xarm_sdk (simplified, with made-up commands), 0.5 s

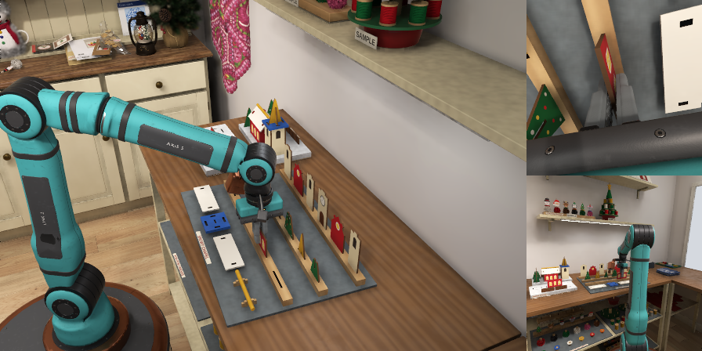R 464 -382 55, 0 0 -100, -94 34 0, 7. Base. Camera -140 -1181 893, 51 66 -54, 78 -62 -2
arm.set_servo_cartesian([464.4, -382.4, 55.2, 179.9, -0.1, -109.9])
arm.set_gripper_position(51)
base.move(0.0, 0.0, 0.0)

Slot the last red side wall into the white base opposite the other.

arm.set_servo_cartesian([466.3, -378.9, 76.5, 179.9, -0.1, -109.9])
arm.set_gripper_position(1)
base.move(-0.2, -0.2, 0.0)
